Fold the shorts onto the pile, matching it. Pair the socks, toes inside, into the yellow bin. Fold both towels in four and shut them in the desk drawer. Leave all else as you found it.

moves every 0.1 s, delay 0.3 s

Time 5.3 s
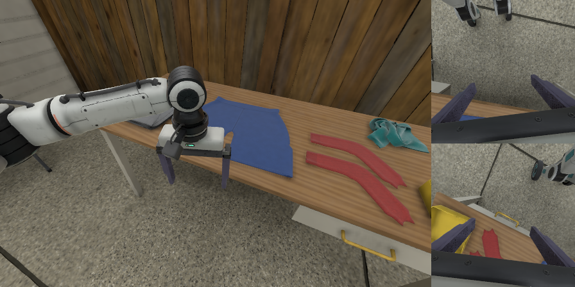C543 R643591285500600500400500509128e642542212 L490606321501600500400501509128e420549301 E506543

L459497503
L458496503
L458497502
L458497502
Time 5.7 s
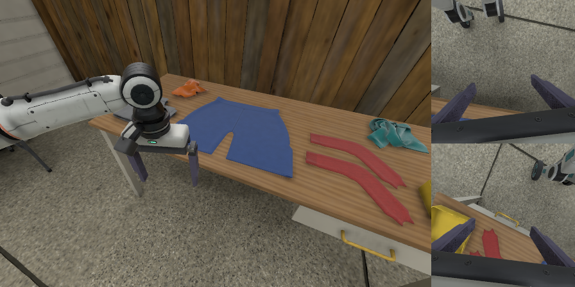C543 R643591285500600500400500509128e642542212 L471605322501600500400501509128e404548294 E506543

L459497503
L459497503
L458497502
L458496502
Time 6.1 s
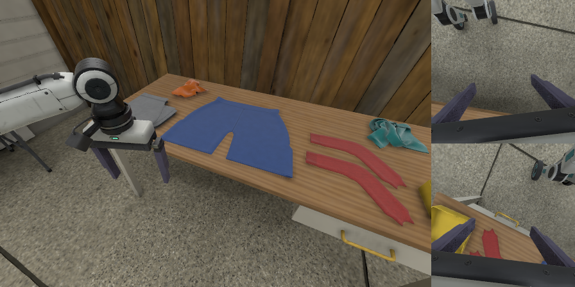C543 R643591285500600500400500509128e642542212 L452603323501600500400501509128e391547284 E506543

L458496503e483494477
L458497503e485493478
L459497503e486494478
L459497503
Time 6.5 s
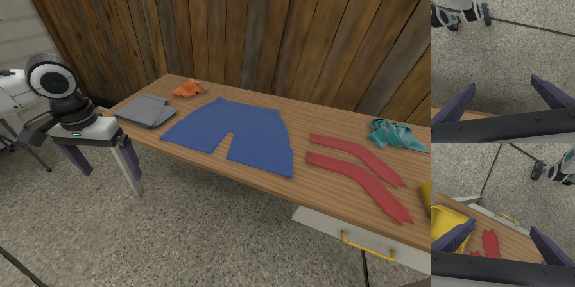C543 R643591285500600500400500509128e642542212 L434602324501600500400501510128e381545273 E506543

L458497503
L458497502
L459497502
L459497503
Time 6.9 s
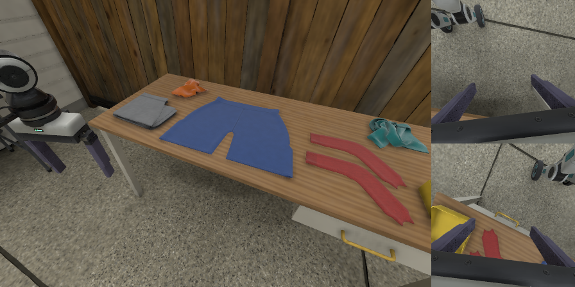C543 R643591285500600500400500509128e642542212 L415601325501600500400501509128e375543263 E506543

L458497503
L458496503
L461497502
L477498501
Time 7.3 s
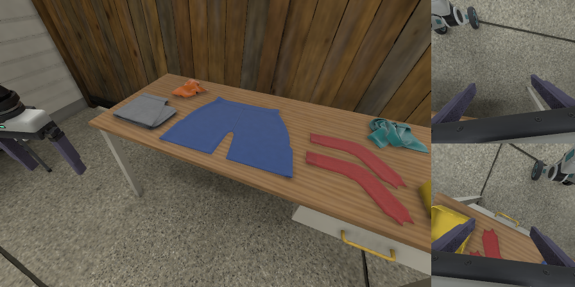C543 R643591285500600500400500509128e642542212 L396599326501600500400501509128e372542256 E506543

L493499500
hold
hold
E499502
